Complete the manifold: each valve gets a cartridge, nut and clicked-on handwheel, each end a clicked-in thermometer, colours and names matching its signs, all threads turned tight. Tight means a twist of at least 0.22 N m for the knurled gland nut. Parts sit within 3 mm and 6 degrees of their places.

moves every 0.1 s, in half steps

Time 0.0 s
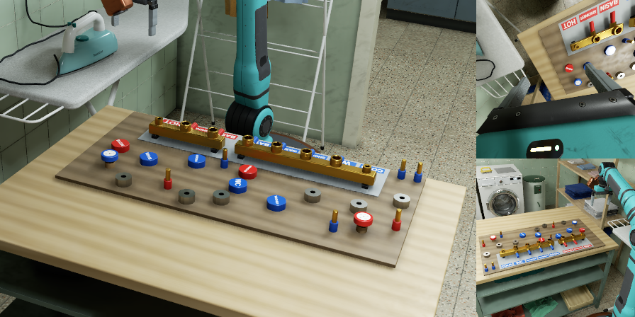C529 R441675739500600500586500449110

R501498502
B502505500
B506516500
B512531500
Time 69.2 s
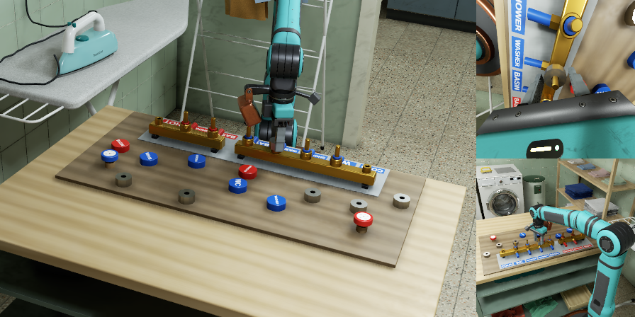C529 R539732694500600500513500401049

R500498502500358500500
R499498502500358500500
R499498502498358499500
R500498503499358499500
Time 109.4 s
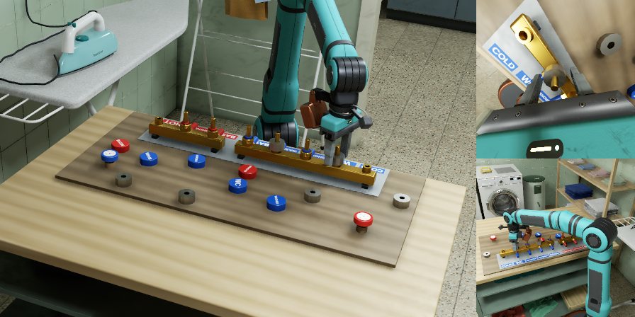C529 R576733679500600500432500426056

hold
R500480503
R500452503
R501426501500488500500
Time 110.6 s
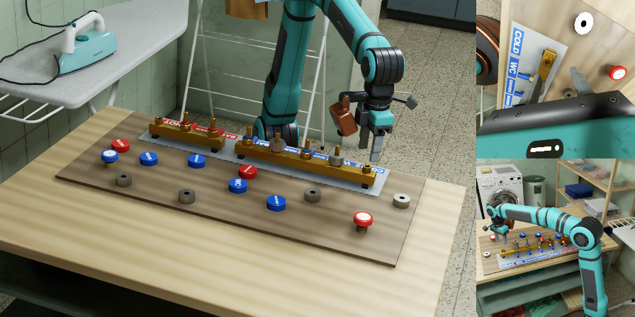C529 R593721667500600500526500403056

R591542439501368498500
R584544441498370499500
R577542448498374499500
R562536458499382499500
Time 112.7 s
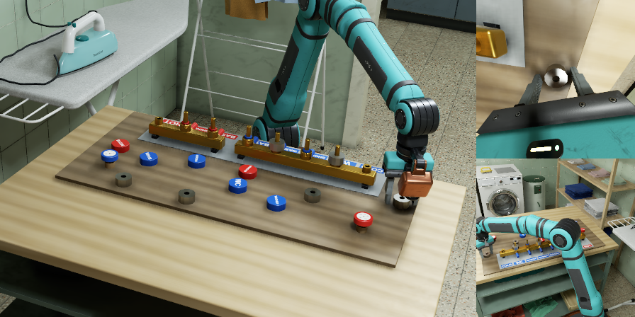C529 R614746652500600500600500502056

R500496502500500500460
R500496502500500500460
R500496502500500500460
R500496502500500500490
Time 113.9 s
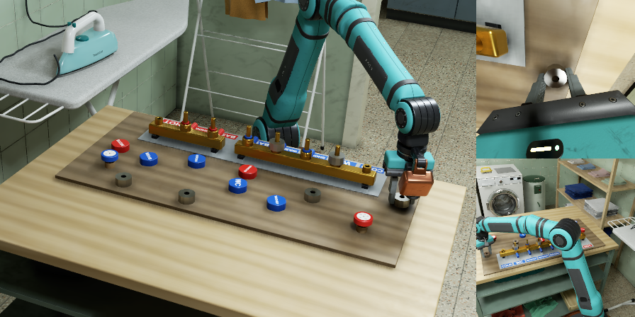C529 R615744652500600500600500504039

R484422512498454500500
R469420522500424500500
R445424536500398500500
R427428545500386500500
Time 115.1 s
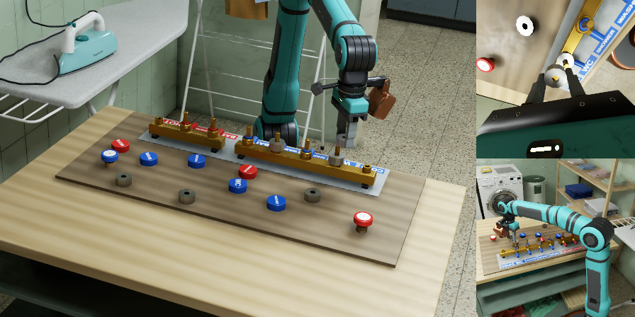C529 R579717674501600500471501596039

R400496562499378502500
R405498559501380503500
R418498551500382503500
R437498538501386501500
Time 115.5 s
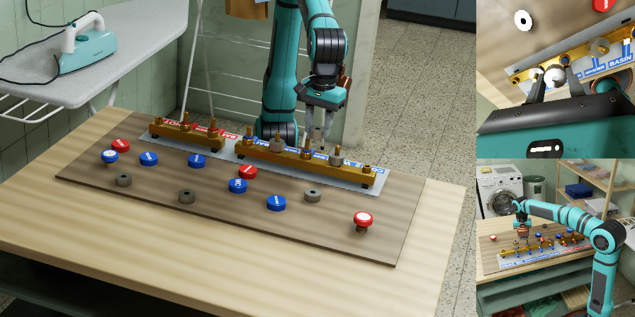C529 R563717683500600500416501554039

R460500526501408502500
R479500513501444502500
hold
hold
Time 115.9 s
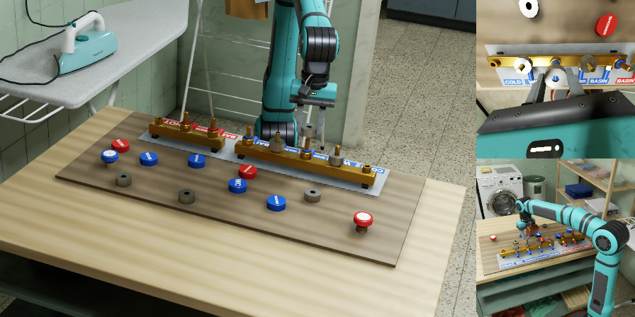C529 R558718686500600500401500515039

hold
hold
R499506504
R499518504
R499524504
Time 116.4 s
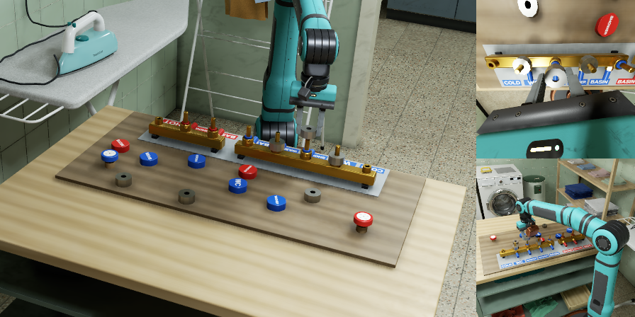C529 R558720687500600500401500515039

R501524504
R500526502
R500534502
R498540502
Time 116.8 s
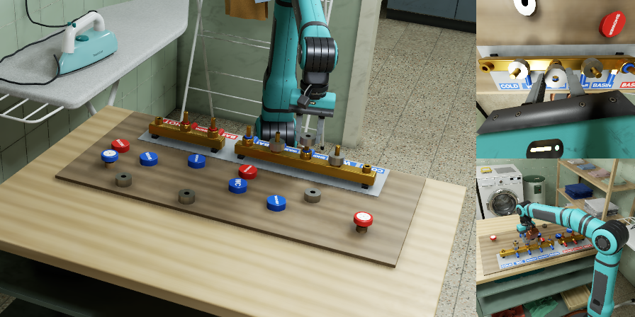C529 R558725687500600500401500515039

R498540502
R498532502
R500526502498508498500
R500514502500546498500
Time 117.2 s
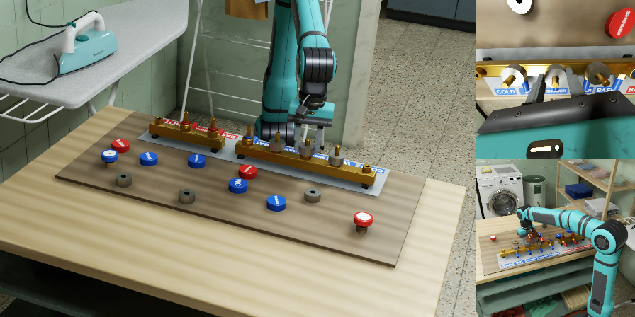C529 R558731687500600500402500518039

R500506502500592500500
R500500502500626500500
R501500502500638500500
R500500500500642500500
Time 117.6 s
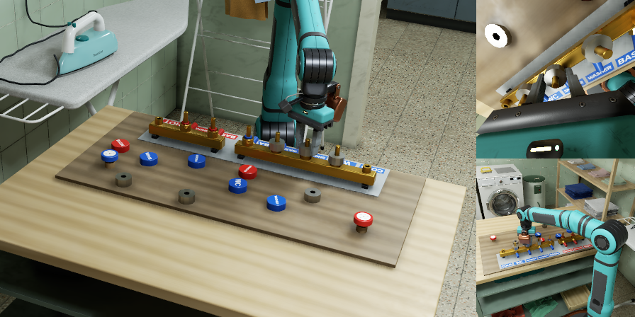C529 R558732687500600500436500577039

R500500500500642500500
R500500500500644500500
R500500500500642500500
R500500500500642500500
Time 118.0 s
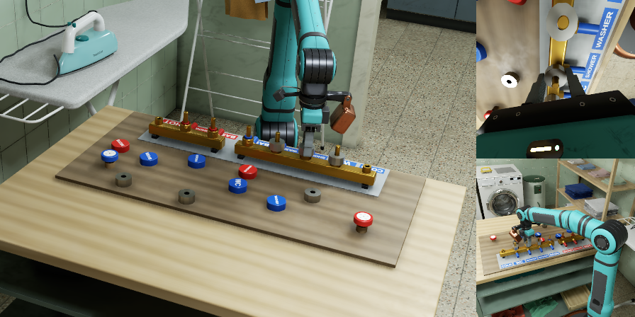C529 R558732686500600500515500599039

R498500500500642500500
R498500500500644500500
R498500501500644500500
R498500501500644500500
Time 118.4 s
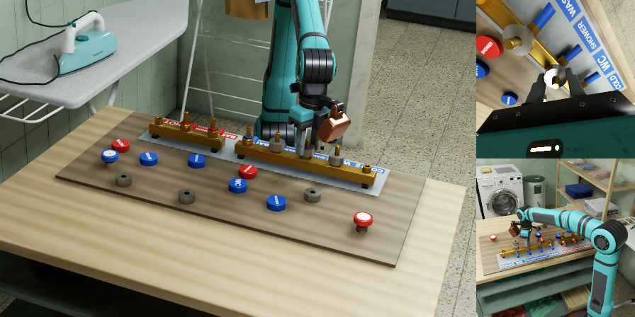C529 R558732686500600500577500564039

R497500500500642500500
R497500501500642500500
R498500499500644500500
R498500500500644500500
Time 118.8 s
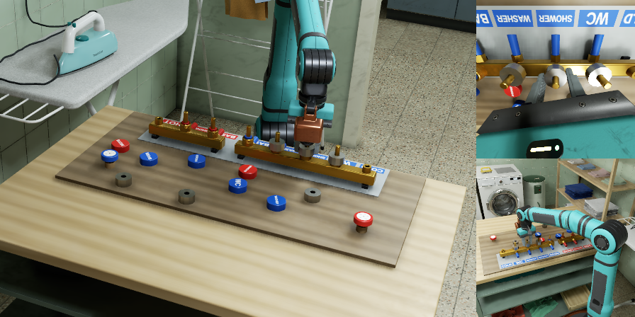C529 R558732686500600500597500475039

R498500500500644500500
R498500501500642500500
R498498501500642500500
R499498501500642500500
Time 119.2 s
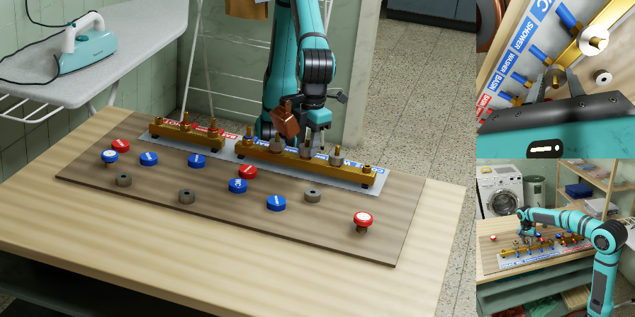C529 R558732686500600500547500412039

R499498502500644500500
R497498501500644500500
R498498502500644500500
R498498502500642500500
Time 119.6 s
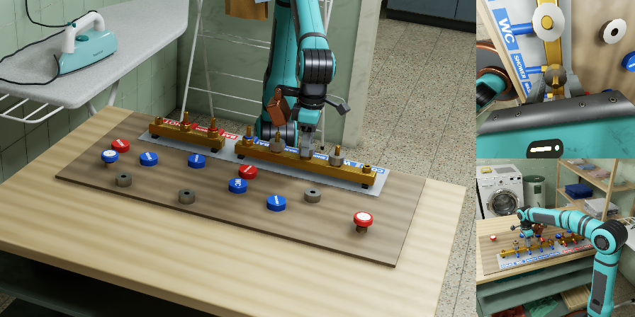C529 R558732687500600500465500406039

R499498502500642500500
R499498503500644500500
R500498503500636500500
R499498502500596500500
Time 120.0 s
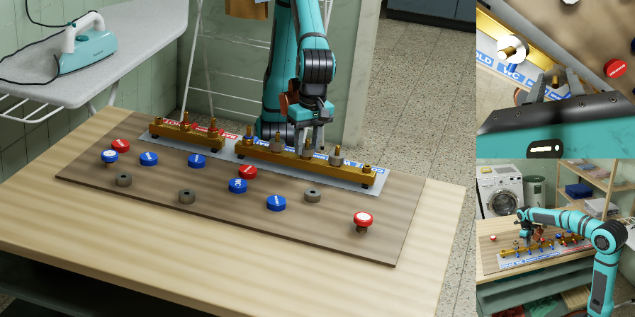C529 R558732687500600500412500453039

R499498502500552500500
hold
hold
hold
hold
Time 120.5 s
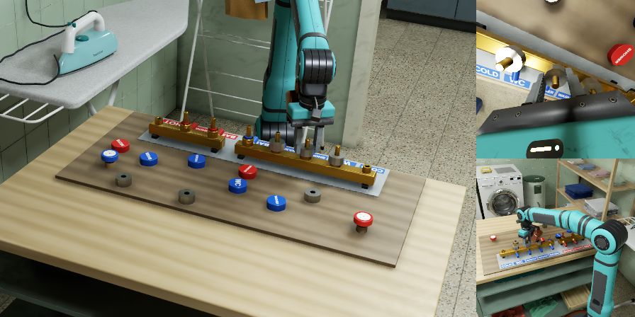C529 R558732687500600500403500474039

R499498502500500500510
hold
hold
hold
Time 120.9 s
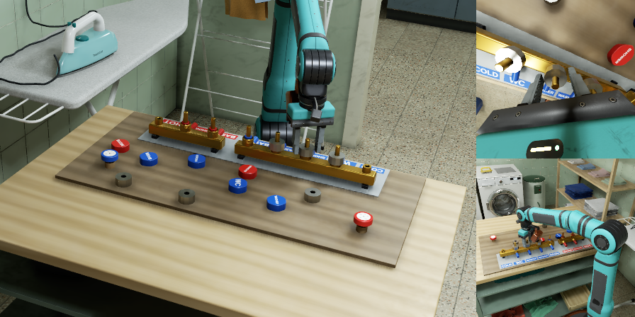C529 R558732686500600500403500475049

R499496502500474500500
R499498502500432500500
R499498502500392500500
R499498502498372499500
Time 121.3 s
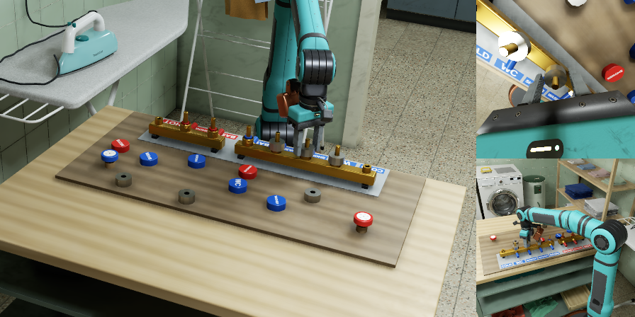C529 R558732686500600500421500438049

R499496502498366499500
R499496501500364500500
R499496503500364500500
R499498503498364501500
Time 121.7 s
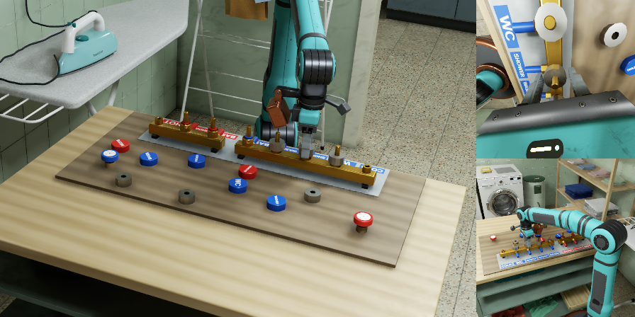C529 R558732686500600501490501401049

R498498502498364500500
R500496502498364500500
R500498502500364500500
R499498502500364500500
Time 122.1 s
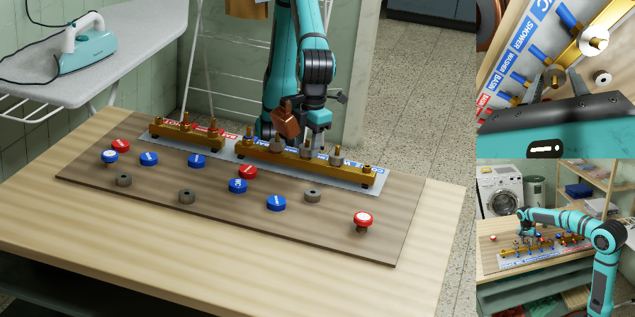C529 R558732686500600500564500424049

R498498503500364500500
R500496503500364500500
R499496503500364500500
R501496502500364500500
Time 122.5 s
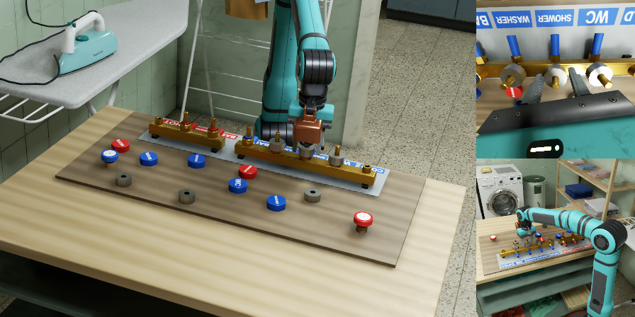C529 R558732686500600500600500493049

R498498502500364498500
R500498502498362498500
R499498504498362500500
R498496504500364500500
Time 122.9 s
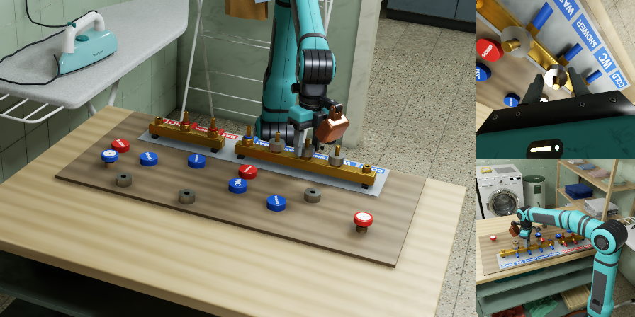C529 R558732686500600500573500568049

R500496503500364500500
R499498501500364500500
R499498503500364500500
R499498503500364500500
